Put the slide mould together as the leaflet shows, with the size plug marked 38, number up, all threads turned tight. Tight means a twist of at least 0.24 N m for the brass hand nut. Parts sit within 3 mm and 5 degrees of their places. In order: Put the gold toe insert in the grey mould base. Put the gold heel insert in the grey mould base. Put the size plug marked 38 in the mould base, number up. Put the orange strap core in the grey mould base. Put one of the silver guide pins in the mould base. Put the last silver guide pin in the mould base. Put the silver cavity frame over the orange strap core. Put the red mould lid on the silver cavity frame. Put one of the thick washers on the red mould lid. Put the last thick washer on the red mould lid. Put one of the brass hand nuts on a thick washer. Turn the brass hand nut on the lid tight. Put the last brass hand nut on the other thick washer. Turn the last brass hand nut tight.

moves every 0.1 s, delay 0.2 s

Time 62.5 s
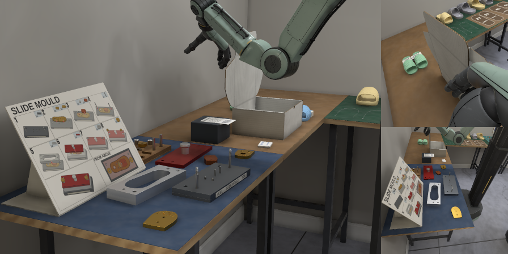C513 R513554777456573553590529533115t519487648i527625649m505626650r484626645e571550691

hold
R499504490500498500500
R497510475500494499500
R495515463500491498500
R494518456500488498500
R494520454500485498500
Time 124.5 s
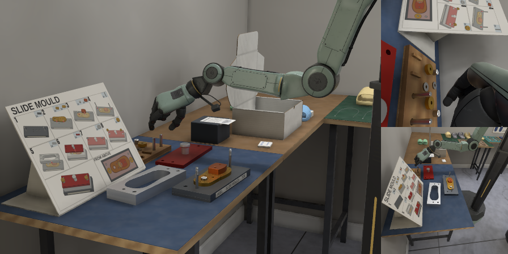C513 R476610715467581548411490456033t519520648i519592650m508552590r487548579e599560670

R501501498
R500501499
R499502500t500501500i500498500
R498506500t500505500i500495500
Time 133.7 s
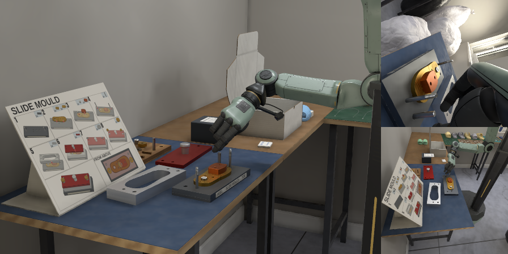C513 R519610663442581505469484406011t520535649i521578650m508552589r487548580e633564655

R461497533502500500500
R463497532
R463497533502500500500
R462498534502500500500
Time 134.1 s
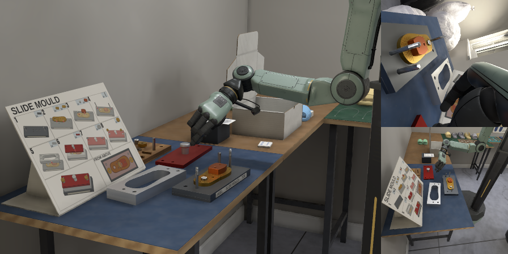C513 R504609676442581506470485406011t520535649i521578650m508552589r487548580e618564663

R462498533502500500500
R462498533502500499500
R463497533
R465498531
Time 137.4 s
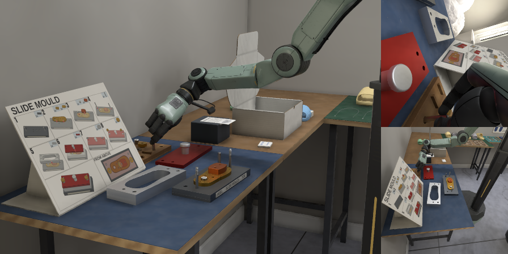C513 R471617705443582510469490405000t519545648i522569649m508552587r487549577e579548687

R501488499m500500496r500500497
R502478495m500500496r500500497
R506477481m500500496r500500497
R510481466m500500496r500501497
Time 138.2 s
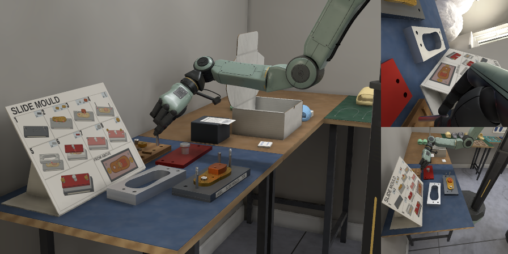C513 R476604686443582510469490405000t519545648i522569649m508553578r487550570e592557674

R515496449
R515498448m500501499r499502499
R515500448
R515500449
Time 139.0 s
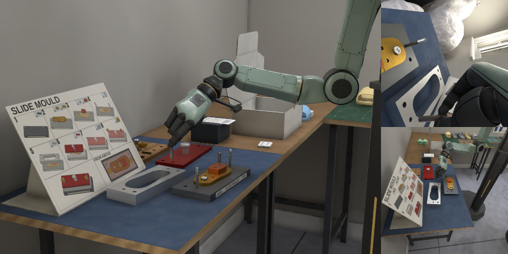C513 R490603643443582510469490406000t519545648i522569649m508554576r486552567e612563660

R515509451
R514512454
R511515465
R507516478
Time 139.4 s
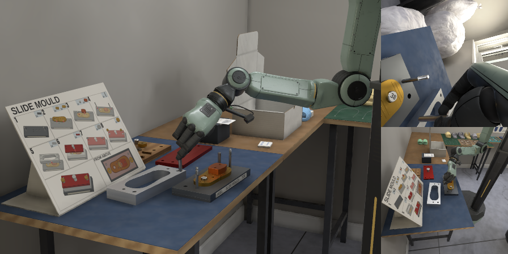C513 R497607619443582510469490406000t519545648i522569649m508554576r486552567e620564656

R503511490
R501504497t503508498
hold
hold
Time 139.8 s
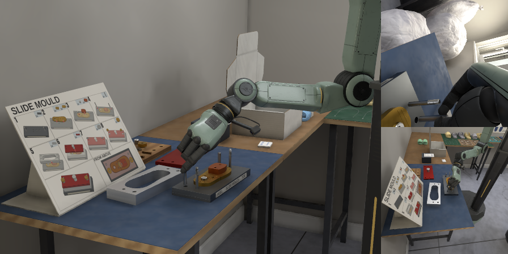C513 R499611613443582510469490406000t520545648i522569649m508554576r486552567e621564656

R502500502499500503500
R504501504498500505500
R503501504499500504500
hold
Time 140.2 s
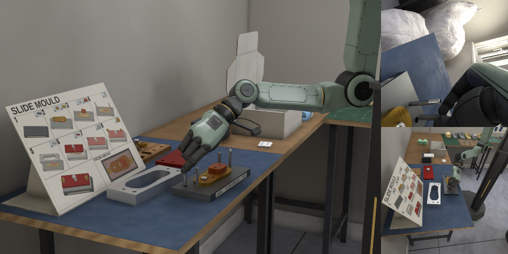C513 R500612614440580509469487406000t521545649i522569649m508554576r486552567e624565657

hold
Rt500508497
hold
R501501499502500500500
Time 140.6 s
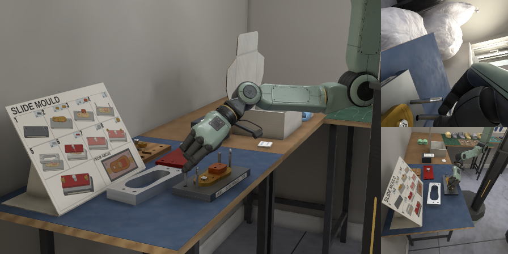C513 R500612614439579509470487406000t521545648i522569649m508554576r486552567e625565657

R501502498504500500500
R500503498504500500500
R500504500
R500503500
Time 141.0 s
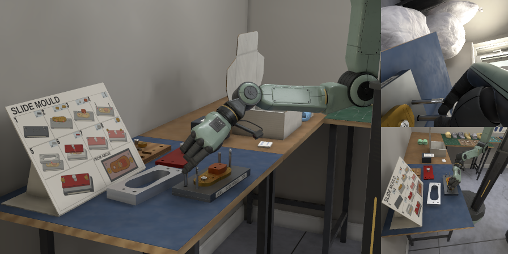C513 R500612614439578512470491405000t520545648i522569649m508554576r486552567e624565657

hold
hold
R500502500
R500505500
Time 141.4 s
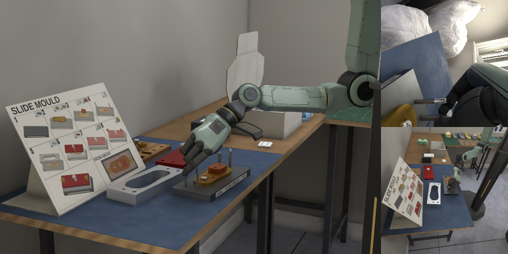C513 R500613614439578512470491405000t520545648i522569649m508554576r486552567e624565657

R500506500
R500506500
hold
hold
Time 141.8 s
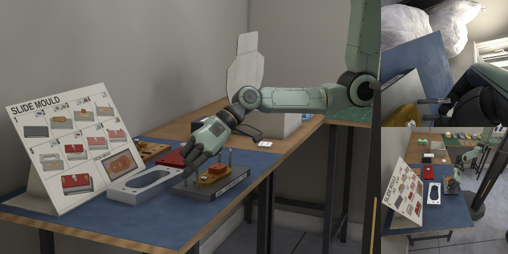C513 R500615614439578512470491405000t520545648i522569649m508554576r486552567e624565657

hold
Rt501506499i501495499
R500500500t500502500i500498500
Rt500499500i500500499
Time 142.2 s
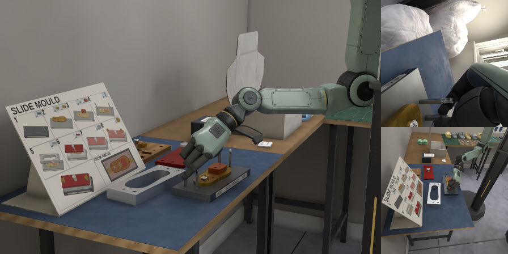C513 R500616614439578512470491405000t520545648i522569650m508554576r486552567e624565657

Ri500500499
Ri500501500
Rt501499499i500501500
Rt500497500i499503500
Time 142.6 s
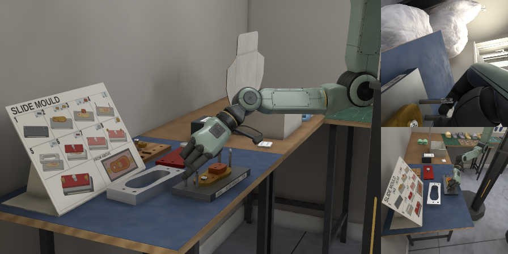C513 R500616614439578512470491405000t520544648i522571649m508554576r486552567e624565657

Rt500493500i499506500m500499503r500498503
Rm500500505r501497507
Rm500499509r501497508
Rt500498501i500500501r500499507
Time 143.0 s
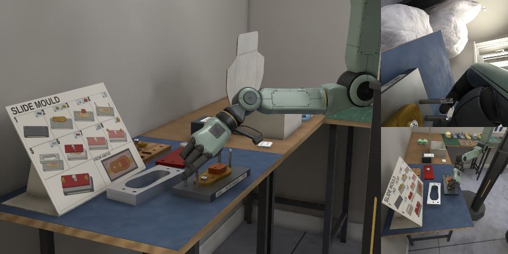C513 R500616614439578512470491405006t520539648i521575649m508553577r486551569e624565657

Rm500501505r500500505
Rt500499500i500499500m500500503
Rm500500503r500500502
R500498500
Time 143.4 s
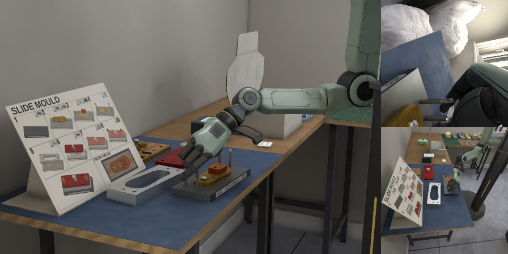C513 R500616614439578512470491405010t519536649i521576650m508553586r487549578e624565657

R501489501m500500502
R502480506
R504480522500498499500
R507484538500497498500
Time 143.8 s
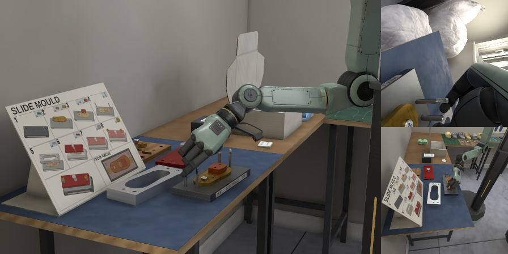C513 R500613614439578512470491405010t519536648i521576650m508553589r486549579e624565657

R509487546500497498500
R509488548500496498500
R509489548501496497500
R509489549501496496500
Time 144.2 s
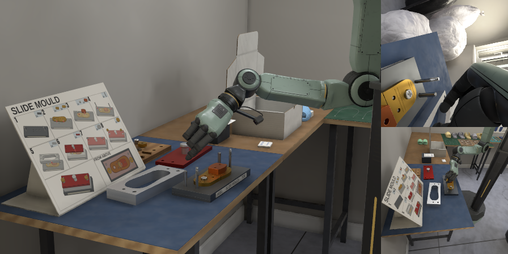C513 R504605633440580508475491404010t519536648i521576650m508553589r486549579e628565657

R509489549501496496500
R509489549501496497500
R508488548501496497500
R509488548502496496500
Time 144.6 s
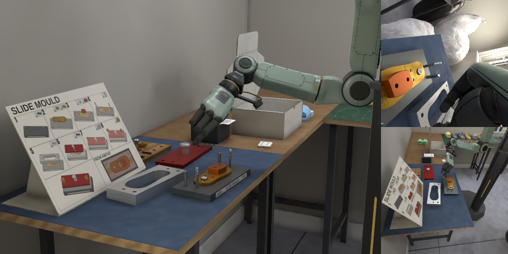C513 R508600654443582505482492402010t519536648i521576650m508553589r486549579e624565658

R509488549502496496500
R508489548501496497500
R507491541501497497500
R506493533
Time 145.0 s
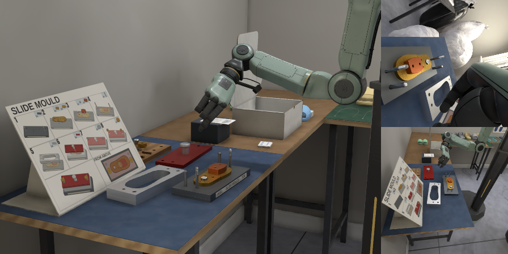C513 R512595672445584502487494401010t519536648i521576650m508553589r486549579e618564662

R503496518
R501499506
hold
hold
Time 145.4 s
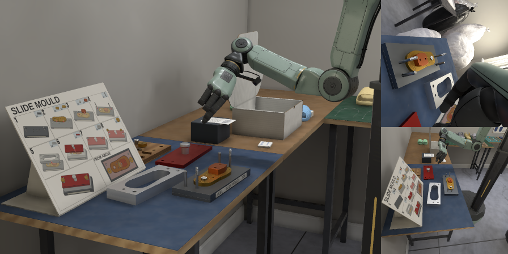C513 R514593684447585501489495401010t519536648i521576650m508553589r486549579e612563667

Ri500501500
Rt500495501i500508502m499500505
Rt499480503i500522503m499503523
Rt500464502i503534502m498527549
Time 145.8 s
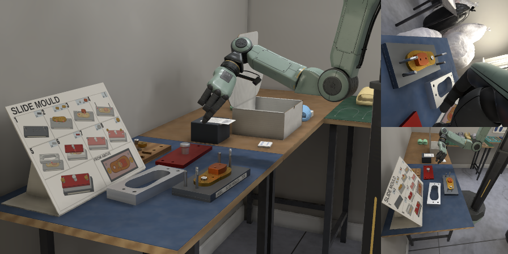C513 R514593684447585502489495401010t519535648i521577650m508553589r486549579e612563667

Rt500461498i505534498m499563552
Rt501471496i509525496m501561533
Ri507514497m502539511
Rm502519500
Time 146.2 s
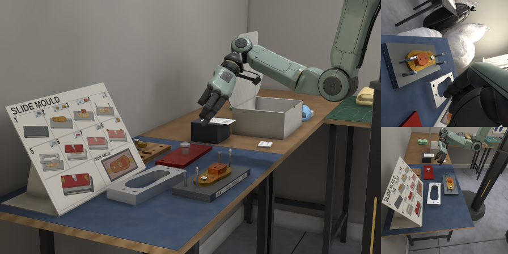C513 R514593684447585502489495401101t519493649i526619651m506607650r486549579e612563667

hold
hold
B500500502
B500500507
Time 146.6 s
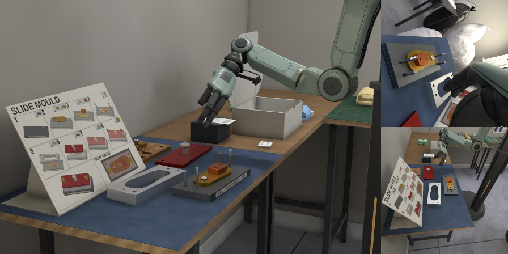C513 R514593684447585502489495401115t520487647i530624650m508625650r486549579e612563667

B500500516
B500500525
R499499499 B500500533
B500500540
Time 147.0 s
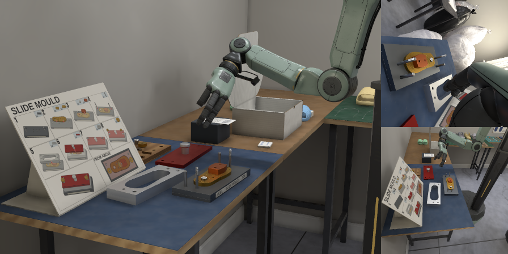C513 R512593678447585499493495400115t520487647i530624650m508626650r486549579e611563666

R500500499 B500500546
B500500552
R500500499500499500500 B500500557
B500500561
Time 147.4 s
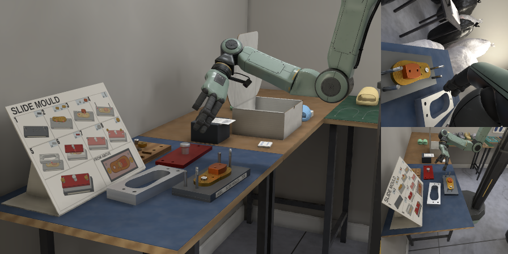C513 R508593663448585493505495400115t520487647i530624650m508626650r486549579e609563664

B500500564
B500500565
B500500565
B500500564
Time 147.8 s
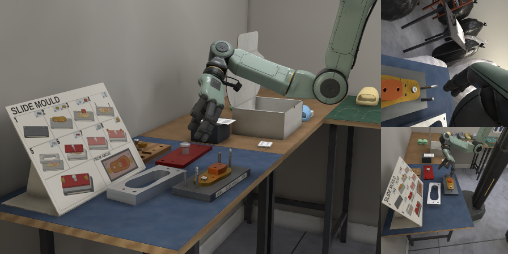C513 R506593635450585482527495404115t520487647i530624650m508626650r486549579e604563656

B500500562
B500500559
B500500554
B500500549
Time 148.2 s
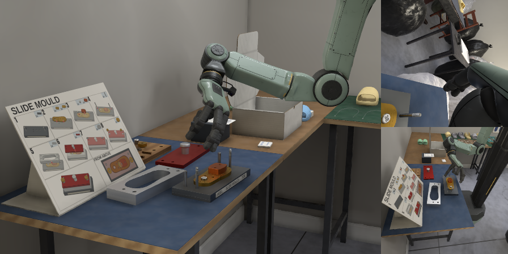C513 R510593610455585473545495411115t520487647i530624650m508626650r486549579e601563650

B500500542
R500500501 B500500535
B500500527
B500500519
